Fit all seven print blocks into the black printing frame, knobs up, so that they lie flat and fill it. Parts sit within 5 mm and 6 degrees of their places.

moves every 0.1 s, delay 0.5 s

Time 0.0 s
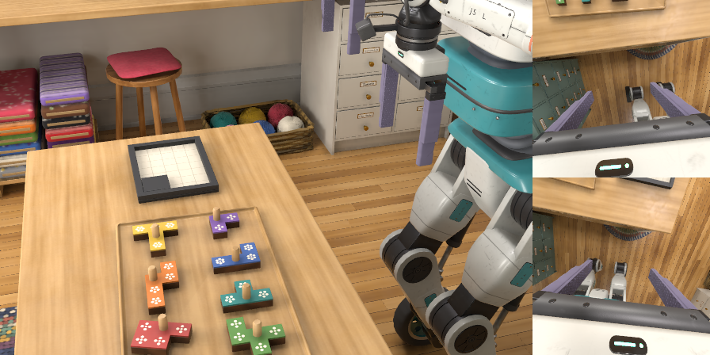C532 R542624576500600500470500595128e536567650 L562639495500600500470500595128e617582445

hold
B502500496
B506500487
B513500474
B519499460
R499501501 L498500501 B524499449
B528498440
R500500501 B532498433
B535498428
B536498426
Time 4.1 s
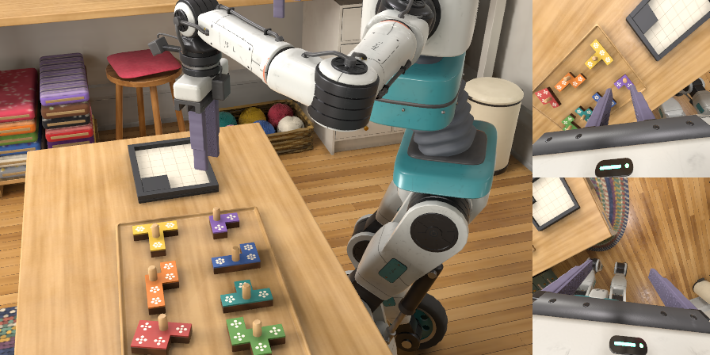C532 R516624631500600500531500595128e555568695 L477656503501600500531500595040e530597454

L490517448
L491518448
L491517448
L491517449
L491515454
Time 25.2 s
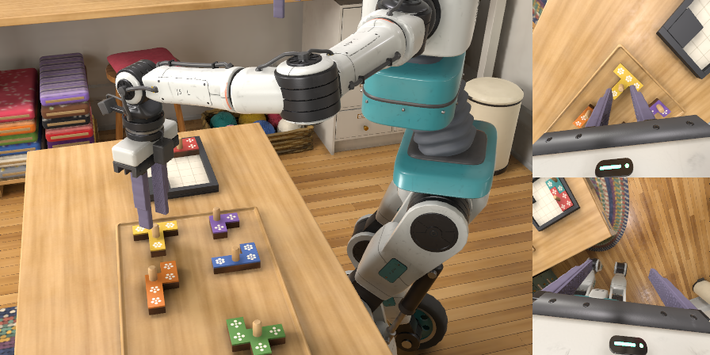C532 R516624631500600500531500595128e555567695 L453679495500600500543500590040e519599460

L500500500
L500499499500500500472
hold
L500500500
hold
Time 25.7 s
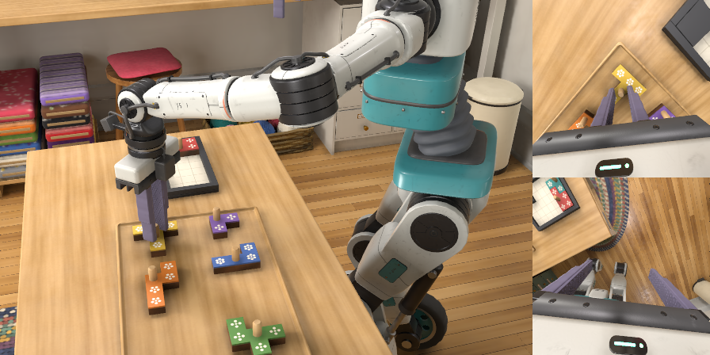C532 R516624631500600500531500595128e555567695 L453687495500600500543500590028e517600461

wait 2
L500492500e500495499
L500483500
L500475503
L499471506500499500500
L498473515500493499500
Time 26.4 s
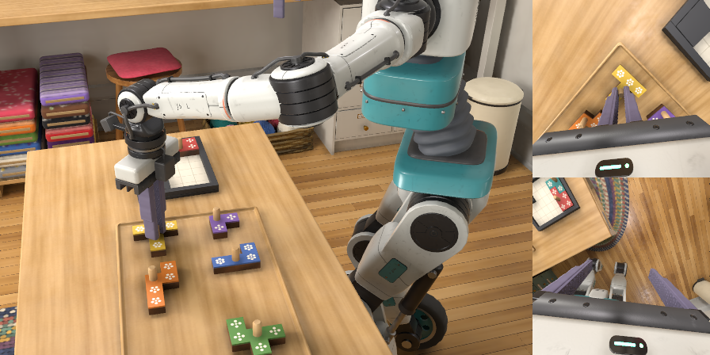C532 R516624631500600500531500595128e555567695 L453687495500600500543500590013e517600461

L496479527500485499500
L494488539500476500500
L493495546500469500500e476493521
L493499549500467500500
L493499550500466500500
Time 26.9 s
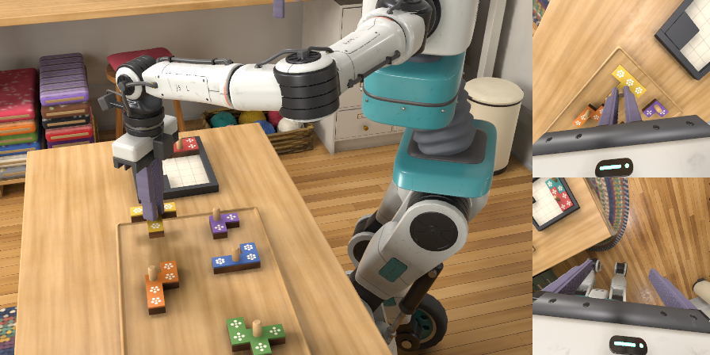C532 R516624631500600500531500595128e555567695 L453677496500600500543500590013e518598461

L493500550501465500500
L493500550501465501500
L493500550501466501500
L493500550500466500500e478497536
L493500549500465500500e480495538
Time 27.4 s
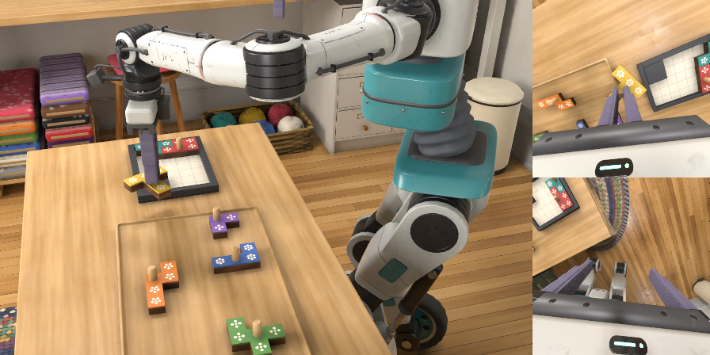C532 R516624631500600500531500595128e556567695 L450671517500600499498501600013e507595470

L493500548500466501500e483496538
L494501541501472501500
L496504533501478500500
L497512522501486500500
L498518514500493501500
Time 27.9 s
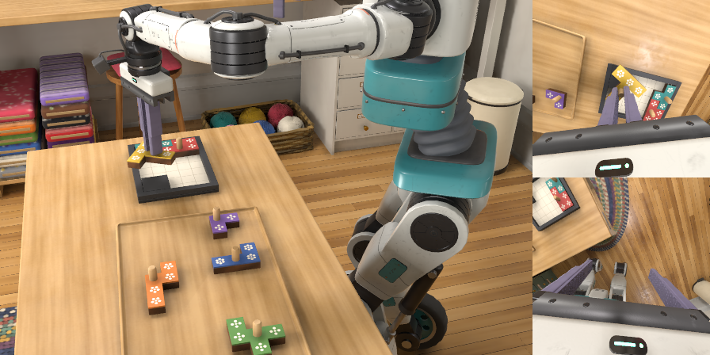C532 R516624631500600500531500595128e555567695 L446671547501600499433501574013e494594488

L498520506500497501500
L500519502
L500512500
L500504500
hold
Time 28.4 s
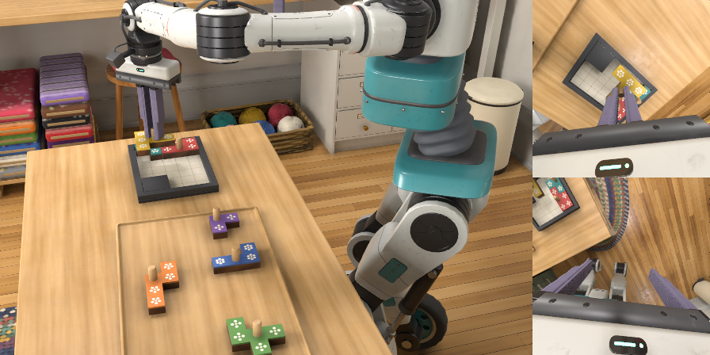C532 R516624632500600500531500595128e555567695 L443675566501600500409501541013e487595505

hold
L500501500
L499503500
L499506500
L500509500
L501509500
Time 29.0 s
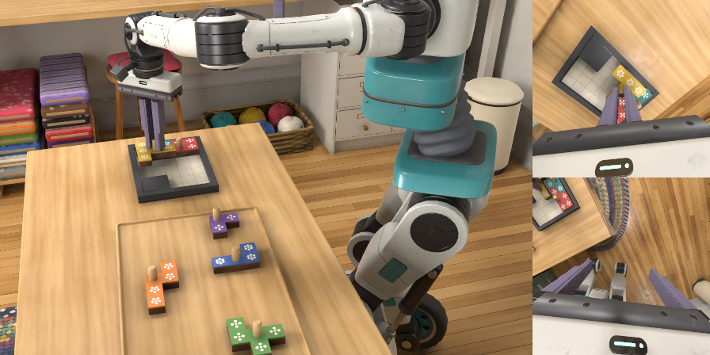C532 R516624631500600500531500595128e555567695 L443681567500600500408500539013e486598507

L500508501
L499505501
L499503501
hold
hold
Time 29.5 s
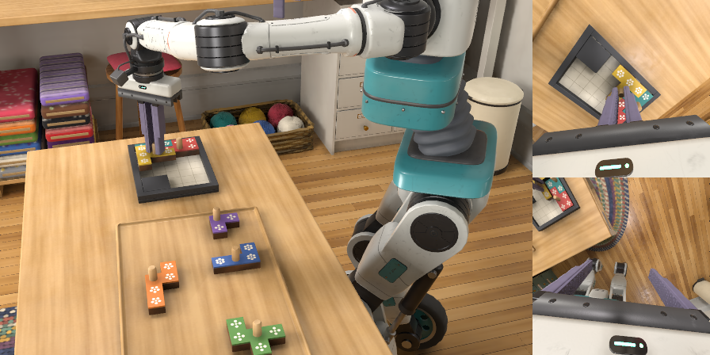C532 R516624631500600500531500595128e555567695 L443685567500600500408500539013e486600508

L500500500
hold
L500500500500500500510
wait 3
L500499500
L500490500
L501480499e500488495
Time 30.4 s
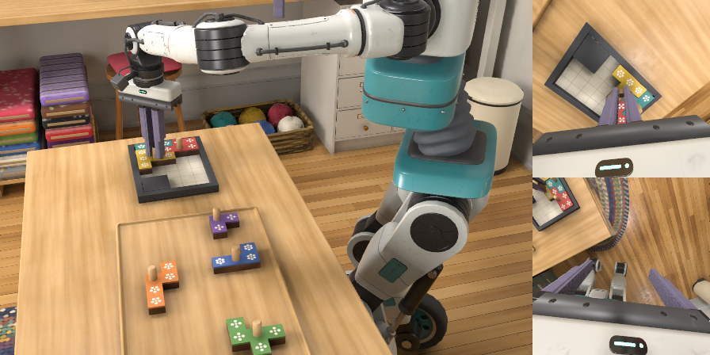C532 R516624631500600500531500595128e555567695 L443687567500600500408500539013e486601509

L504476493e503486489
L508480486500501500517e505488482
L513487475500503499500e509490472
L518492466500504499500e513493464
L522497459500505500500
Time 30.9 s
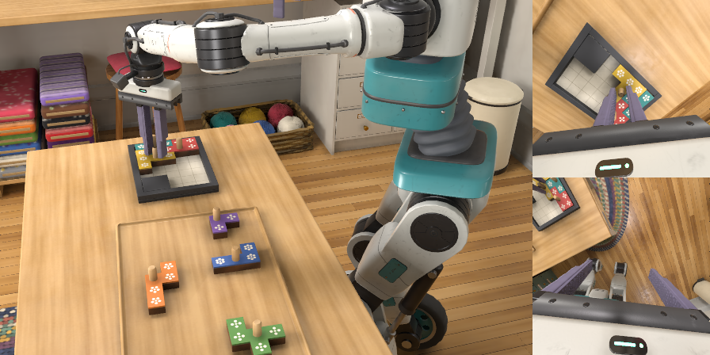C532 R516624631500600500531500595128e555567695 L443685567500600500408500539023e486600508

L523499457500506500500
L524500456500506499500
L524500456500506499500
L524500456500506499500
L523500456499506499500
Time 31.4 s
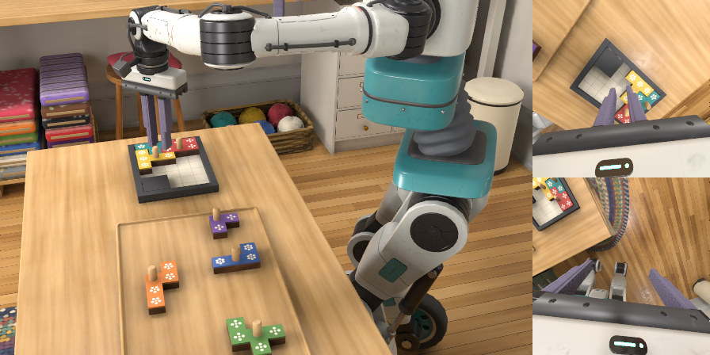C532 R516624632500600500531500595128e555567695 L448676557500600500410500543030e490594496

L523500456499506500500
L524500456499506500500
L524500456500506499500
L524500456500507499500
L524500456499507499500
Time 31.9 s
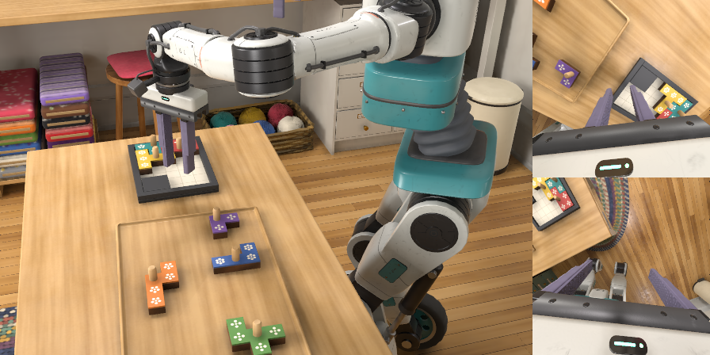C532 R516624631500600500531500595128e556567695 L460676535500600501414499552040e505595472

L524500456499506499500
L524501456500506499500
L523501457500506500500e546511490
L520503461499505500500e539509493
L517506468499504500500e533507496
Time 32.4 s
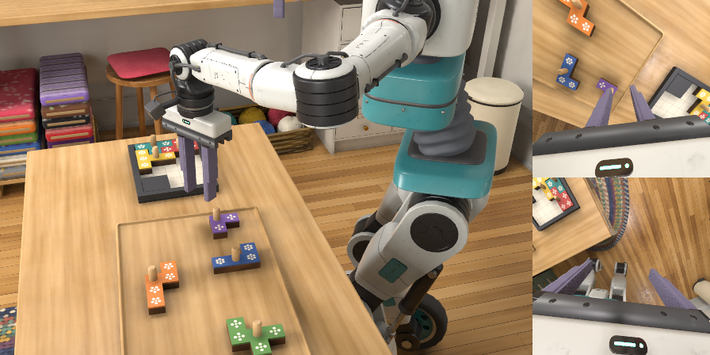C532 R516624631500600500531500595128e556567695 L473675511500600501421499561040e527599455

L513508477499503499500e521502498
L508507486e512500499
L503504493499501500500e505502500
Le501501500
L500500500500500500500
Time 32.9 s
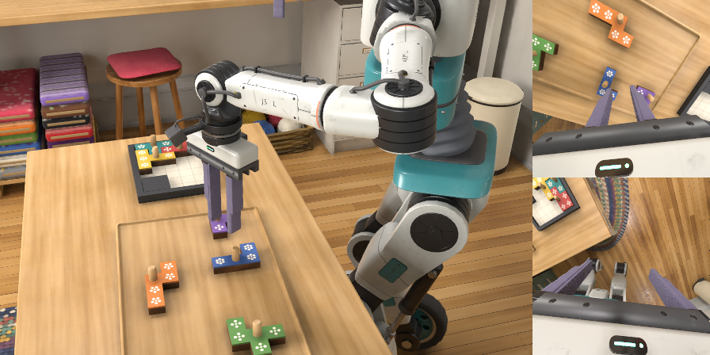C532 R516624631500600500531500595128e556567695 L487676485499600501430499571040e552603448

hold
L500501500
L500510501
L500519501500500500488
L500520500
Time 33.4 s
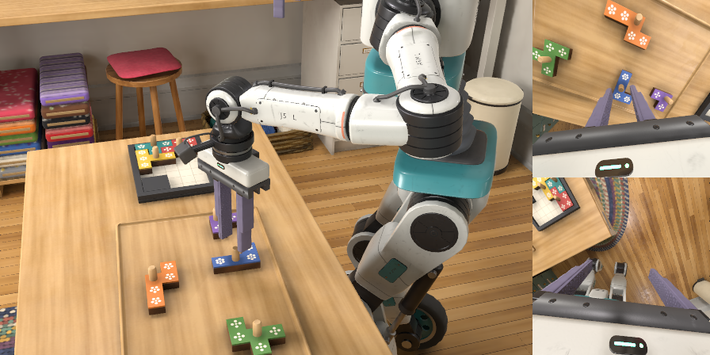C532 R516624631500600500531500595128e555567695 L491679478500600500432500573040e559604448

L500515499
L500508500
hold
hold
L500500500500500500472
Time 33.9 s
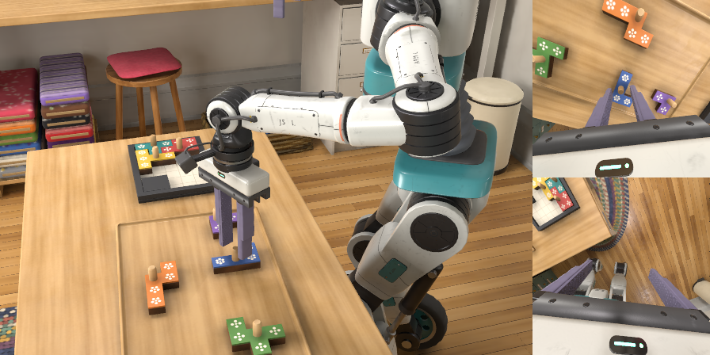C532 R516624631500600500531500595128e555567695 L491684478500600500432500573040e558603448

hold
hold
hold
hold
hold
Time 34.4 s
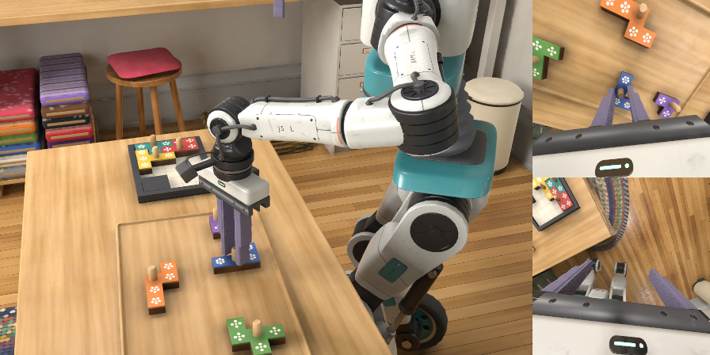C532 R516624631500600500531500595128e555567695 L491687478500600500432500573028e557603448

L500492500
L500483500
L500475502
L498471505
L494473514e489502501
L490479525e478501502
L486488535500499500500
L482495542
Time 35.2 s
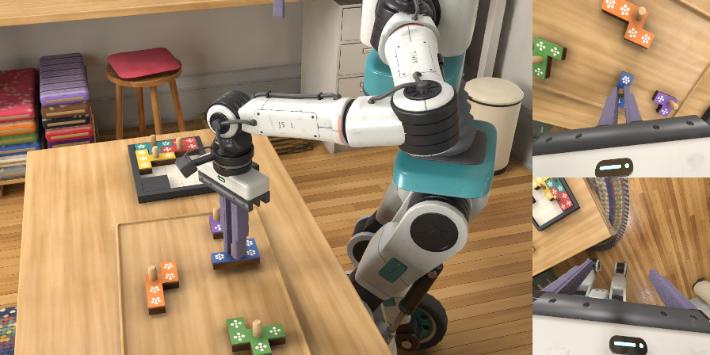C532 R516624631500600500531500595128e555567695 L491685478500600500432500573013e558603448

L481499546500499500500
L481500546
L481500546501499500500
L481500545
L481500546501499500500
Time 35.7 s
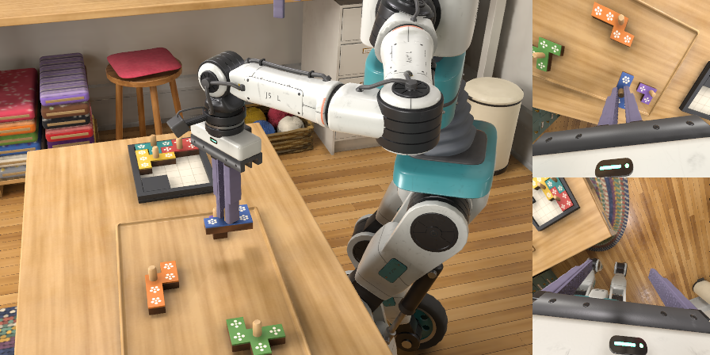C532 R516624631500600500531500595128e555567695 L487672486500600500432500573013e550603448

L481500546
L481500545501499501500e462492530
L482500544501498501500e465492532
L484501538e471494530
L488505530
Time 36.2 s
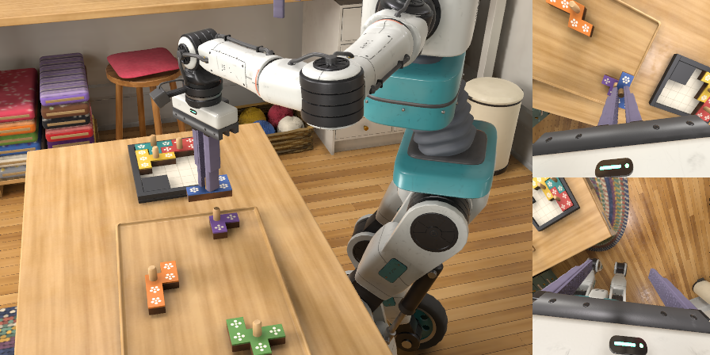C532 R516624631500600500531500595128e555567695 L476671514500600499430501572013e524598457

L492513520
L495520512
L497523506
L499522502
L500513501
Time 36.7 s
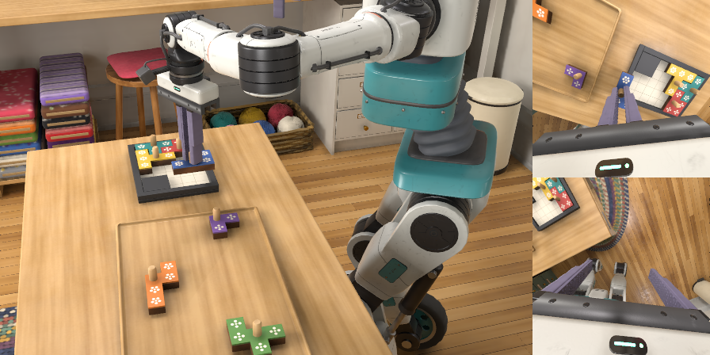C532 R516624632500600500531500595128e555567695 L466672538501600500428501570013e504594474

L500504500
hold
hold
L500501500
L500503500500499500500
